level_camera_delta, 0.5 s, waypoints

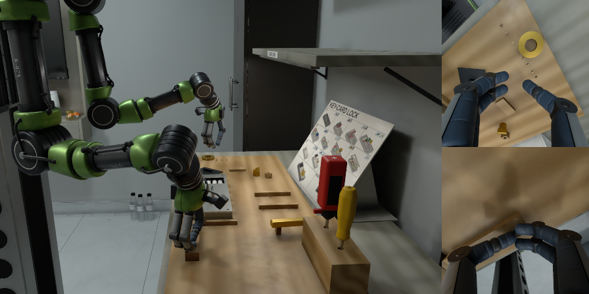R -68 426 722, -4 99 -10, -38 -11 -92, 0, tips 0 -8 129, 12 8 131, -12 6 129. L -26 369 1374, 0 100 1, 61 0 79, 21, tips 0 20 145, 12 -19 146, -12 -19 146. Base. Camera 465, 0 27 96, 100 0 0

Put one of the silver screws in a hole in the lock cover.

R501456529500500501500t500501499i500496498m500499500 L500500500500500500499t500500500i500500500m500500500 B500500500
